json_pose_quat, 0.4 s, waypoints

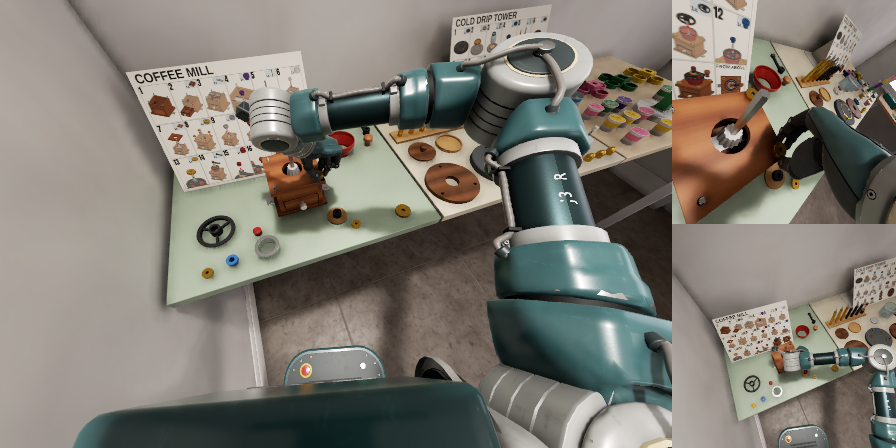R 529 8 119, 0 -1 -100, 77 -64 0, 13, tips 6 33 123, 24 62 125, 6 59 124, -10 43 56, -22 41 51. Base. Camera 122 -8 514, 54 -4 -84, -7 -100 0
{"arm": {"position": [0.529, 0.008, 0.119], "rotation": [0.002, 0.906, 0.424, -0.003], "gripper": 0.013, "thumb": [0.006, 0.033, 0.123], "index": [0.024, 0.062, 0.125], "middle": [0.006, 0.059, 0.124], "ring": [-0.010, 0.043, 0.056], "little": [-0.022, 0.041, 0.051]}, "base": [0.000, 0.000, 0.000]}

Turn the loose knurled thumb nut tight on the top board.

{"arm": {"position": [0.532, 0.010, 0.132], "rotation": [0.001, 0.906, 0.424, -0.002], "gripper": 0.024, "thumb": [0.008, 0.026, 0.122], "index": [0.024, 0.069, 0.125], "middle": [0.006, 0.066, 0.123], "ring": [-0.010, 0.042, 0.058], "little": [-0.022, 0.040, 0.052]}, "base": [0.000, 0.000, 0.001]}
